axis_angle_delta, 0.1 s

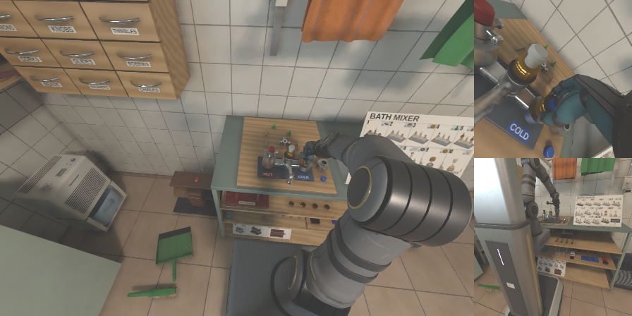R 488 -76 855, -1 0 -100, 100 -3 -1, 34, tips 15 16 104, 18 62 105, 3 63 104. Base. Camera 15 166 1405, 63 6 -77, 9 -100 0

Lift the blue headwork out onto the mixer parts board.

position: 0.0 -0.2 0.1; rotation: 0.02 0.00 1.00 20.0; gripper: 1.9; thumb: 0.0 2.4 -0.7; index: -0.1 -1.5 -0.4; middle: 0.1 -0.5 -0.1
base: 0.0 0.0 0.0
